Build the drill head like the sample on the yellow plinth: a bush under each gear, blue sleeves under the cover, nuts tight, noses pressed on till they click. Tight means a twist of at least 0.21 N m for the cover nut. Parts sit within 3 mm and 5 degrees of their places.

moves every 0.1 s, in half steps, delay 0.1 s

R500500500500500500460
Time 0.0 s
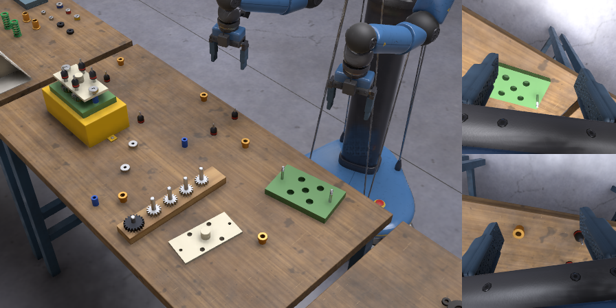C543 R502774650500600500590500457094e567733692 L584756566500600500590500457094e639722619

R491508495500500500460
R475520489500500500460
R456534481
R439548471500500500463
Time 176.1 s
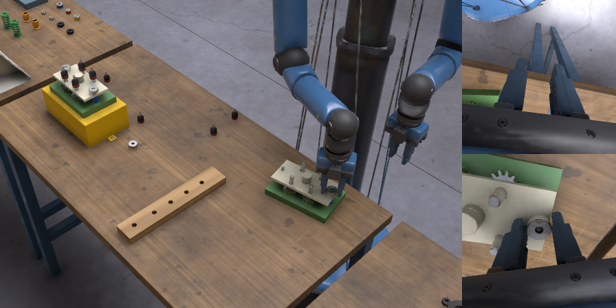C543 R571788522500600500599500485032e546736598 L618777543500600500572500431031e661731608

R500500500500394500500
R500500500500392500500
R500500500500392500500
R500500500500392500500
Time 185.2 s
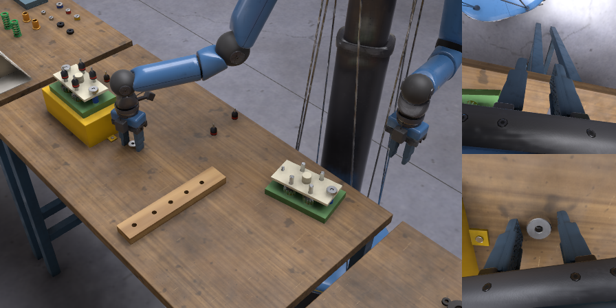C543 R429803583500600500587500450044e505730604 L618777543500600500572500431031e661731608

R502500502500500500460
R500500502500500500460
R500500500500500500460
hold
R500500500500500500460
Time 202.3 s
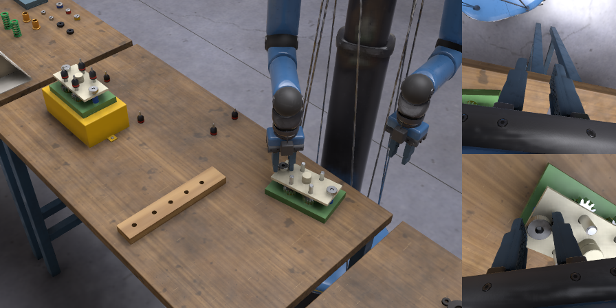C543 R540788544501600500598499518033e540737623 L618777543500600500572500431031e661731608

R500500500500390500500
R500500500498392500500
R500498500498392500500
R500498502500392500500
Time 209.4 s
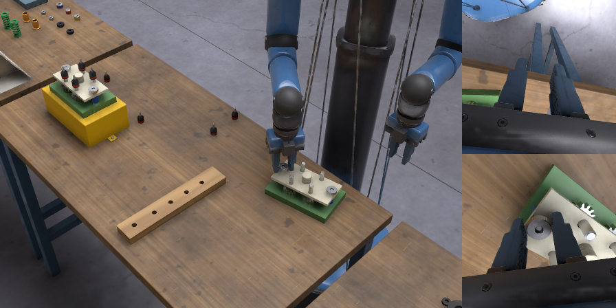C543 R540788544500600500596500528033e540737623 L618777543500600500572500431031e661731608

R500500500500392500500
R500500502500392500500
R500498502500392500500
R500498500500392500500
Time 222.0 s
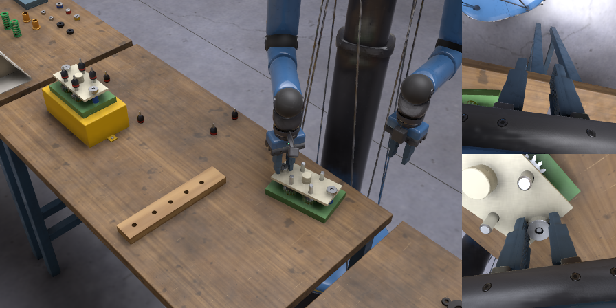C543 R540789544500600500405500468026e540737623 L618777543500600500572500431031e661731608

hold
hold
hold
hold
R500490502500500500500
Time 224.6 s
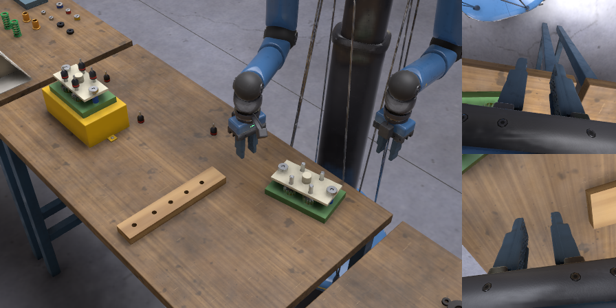C543 R510786564500600500417500445030e538737639 L605777551500600501565501424031e654731613

B473469458
B475471460
B479475465
B485482474
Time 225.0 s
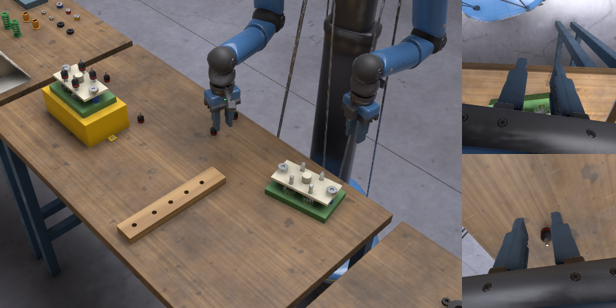C543 R496786589500600499411500454030e533737657 L590777565500600500557500418031e647731619

B492490485
hold
hold
hold
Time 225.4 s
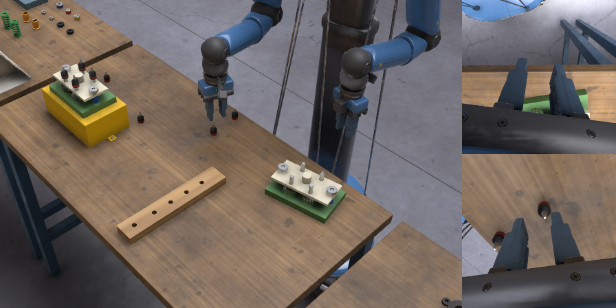C543 R492786597500600499409500458030e532737666 L585777570500600500554500416031e643731623

hold
hold
hold
hold
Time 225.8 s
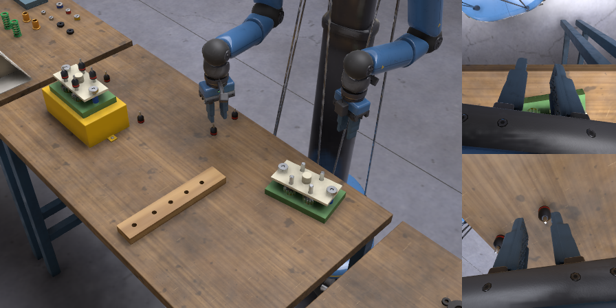C543 R493786596500600500409500458030e532737665 L586777569500600500554500416031e643731622

hold
hold
hold
R480500516500492500492
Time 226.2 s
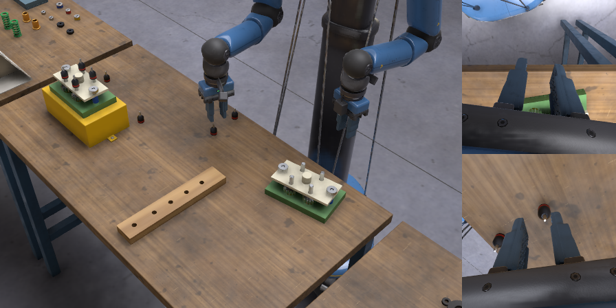C543 R493786596500600500409500458030e532737666 L585777569500600500554500416031e643731623

R454500535500482500500
R432500551500474500500
R419500561500466500500
R412500565500464500500
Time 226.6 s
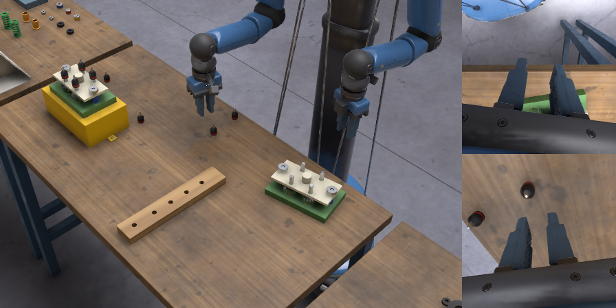C543 R482786605500600500417500444022e534737665 L585777569500600500554500416031e643731623

R410500564500464502500
R408498566502462502500
R408500566502462502500
R408500566502464502500
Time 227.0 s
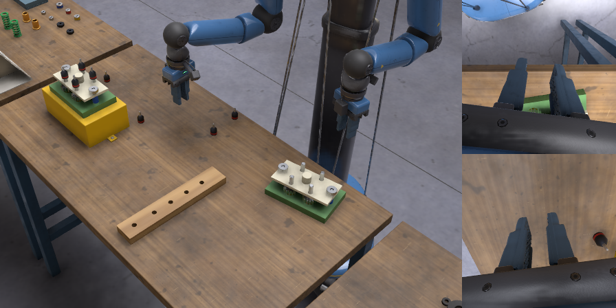C543 R460786621500600499439499421022e530737658 L585777569500600500554500416031e643731623

R408500568502464500500
R410498566502464500500
R410498566502462502500
R408500566502462502500
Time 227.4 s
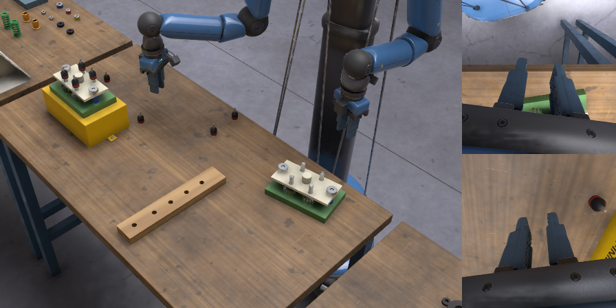C543 R442786634501600499459500409022e520737655 L585777569500600500554500416031e643731623

R408500566502464500500
R408498566500464500500
R410498566500464502500
R410498566502464502500
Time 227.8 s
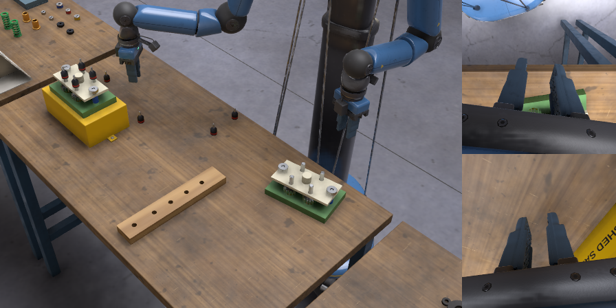C543 R422786649501600499486499401022e504734655 L585777569500600500554500416031e643731623

R410498564502464502500
R415500561500464502500
R421504556500468500500
R443510542502478500500
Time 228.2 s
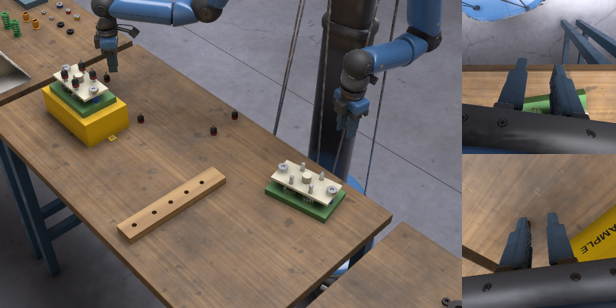C543 R403786663501600499513499401022e485727659 L585777569500600500554500416031e643731623

R465516526502486502500
R485512510
hold
hold
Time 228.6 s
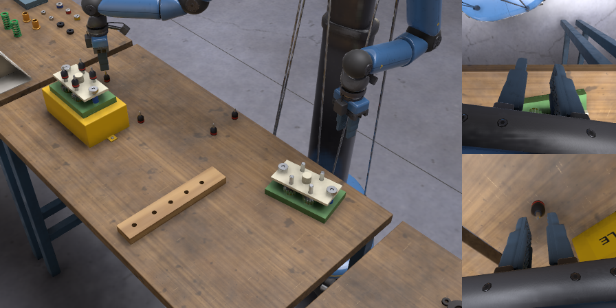C543 R396789668500600500522500403022e476721661 L585777569500600500554500416031e643731623

R502498498500500500500
R500500500
hold
R500502500
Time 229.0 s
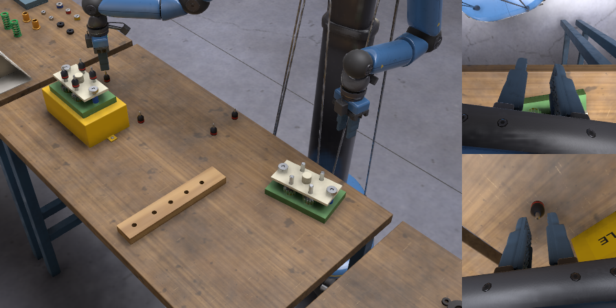C543 R397789667500600500522500403022e476721661 L585777569500600500554500416031e643731623

R500514502
R500528502
R500534502
R500532502
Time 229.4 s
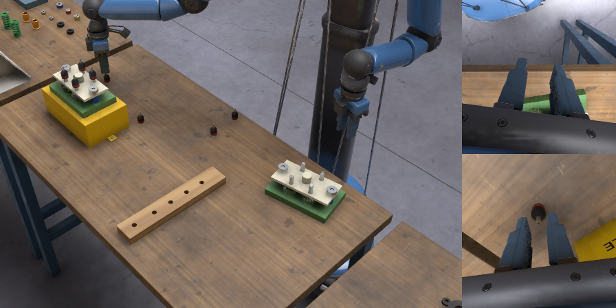C543 R396793668500600500522500403022e475721661 L585777569500600500554500416031e643731623

R498520502
R498506500
hold
R502498500500500500478
hold
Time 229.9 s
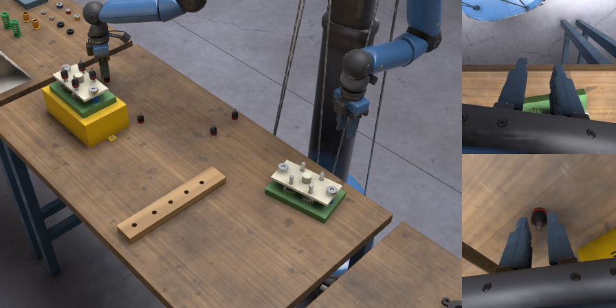C543 R396797668500600500522500403022e474720661 L585777569500600500554500416031e643731623

hold
hold
hold
hold
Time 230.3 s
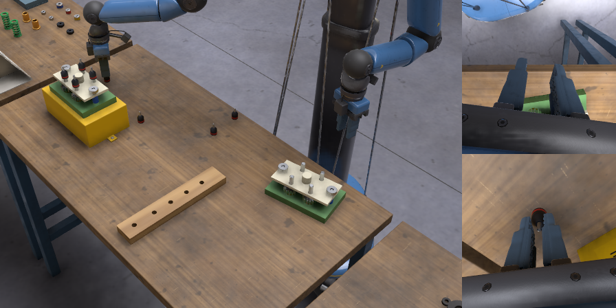C543 R396797668500600500522500403007e474720662 L585777569500600500554500416031e643731623

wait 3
R500500500
R498500502
hold
hold
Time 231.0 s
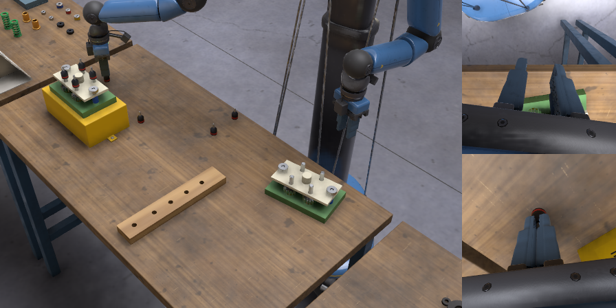C543 R396797668500600500522500403004e473719662 L585777569500600500554500416031e643731623

hold
R504480496
R513462489500498500500
R531460473500494500500
R549468455500492500500
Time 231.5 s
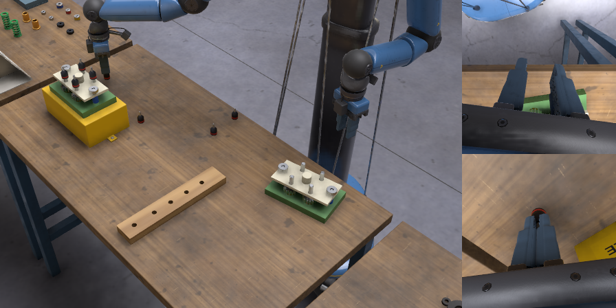C543 R397793667500600500523500403004e476721661 L585777569500600500554500416031e643731623

R567480439500492500500
R578488430500490498500
R581490424500488498500
R581490424500488500500
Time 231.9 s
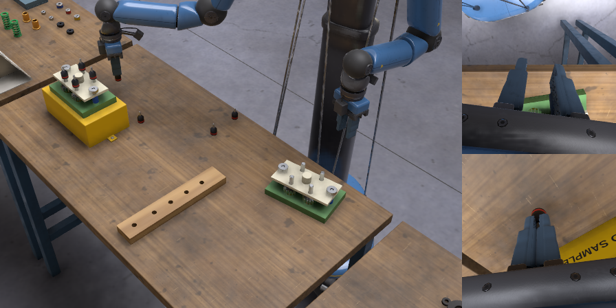C543 R413787653500600500530500405004e495731655 L585777569500600500554500416031e643731623

R583492427500488500500
R583492427500488498500
R581492426498490498500
R581490426498490500500
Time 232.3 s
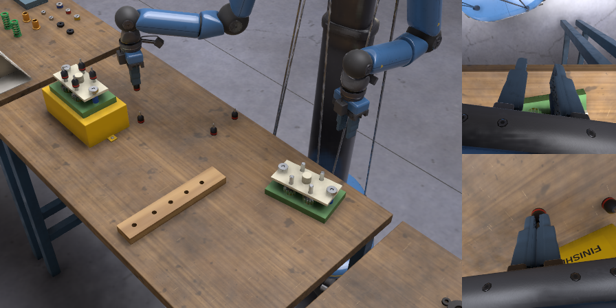C543 R431785637500600501539501408004e510736653 L585777569500600500554500416031e643731623

R581490424500488500500
R581492424500488498500
R581492424498488498500
R581492426498488500500
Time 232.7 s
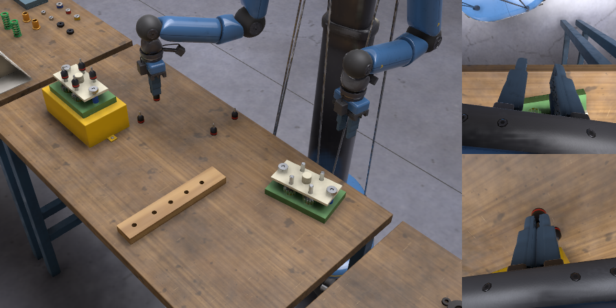C543 R446783622500600501546501411004e519737653 L585777569500600500554500416031e643731623

R581490426498488500500
R581490424498490498500
R581492424500490498500
R581492424500488498500
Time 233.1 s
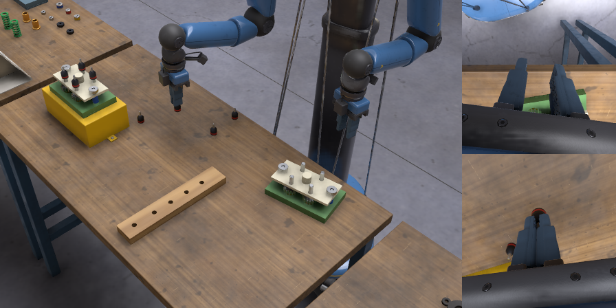C543 R464781606500600500553501415004e525737656 L585777569500600500554500416031e643731623

R581490424498488498500
R581490424498488500500
R581490424498488500500
R581490424500490498500
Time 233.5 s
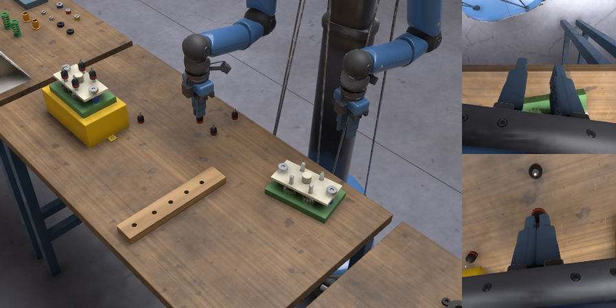C543 R482779590499600501560501420004e526737655 L585777569500600500554500416031e643731623

R583492425500490498500
R581490422498488498500
R581490422498488498500
R581490422500488500500
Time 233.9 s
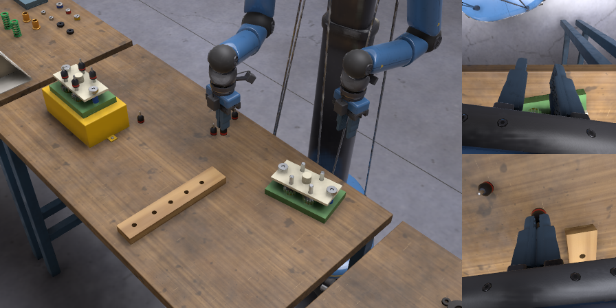C543 R500777574500600501567501426004e524737648 L585777569500600500554500416031e643731623

R583490425500488500500
R583490425498490498500
R581490422498490498500
R581490422500488500500
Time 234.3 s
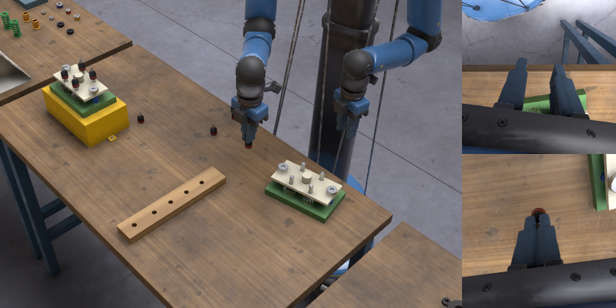C543 R520775556500600501574501432004e526733631 L585777569500600500554500416031e643731623

R581488424500488500500
R581488426498488498500
R581488424498488498500
R581490426500490500500
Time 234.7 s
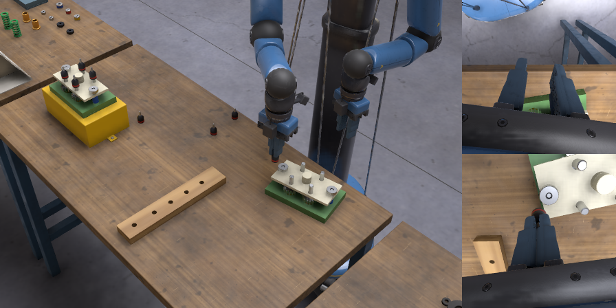C543 R536773541500600501579501439004e530729619 L585777569500600500554500416031e643731623

R576492430500490500500
R569496437498490498500
R551506455498492498500
R529514473
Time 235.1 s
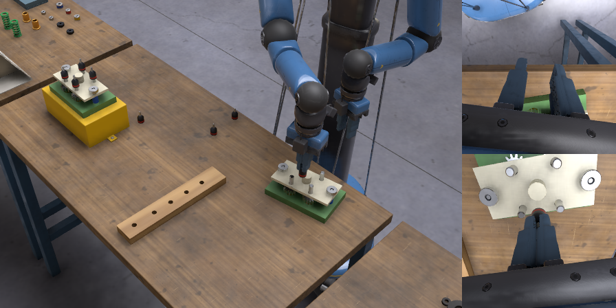C543 R553772526500600501584501445004e538719604 L585777569500600500554500416031e643731623

R511510487
hold
hold
hold
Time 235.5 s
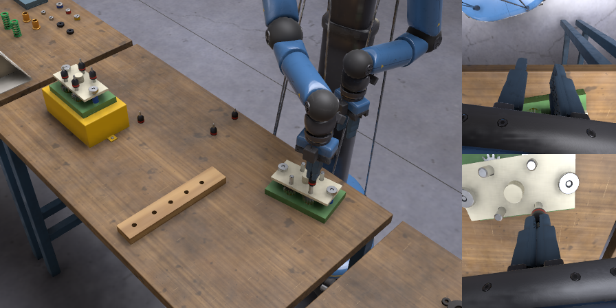C543 R557774522500600501585500447004e540716600 L585777569500600500554500416031e643731623

R500506500
R500512500
R500514500
R500512502
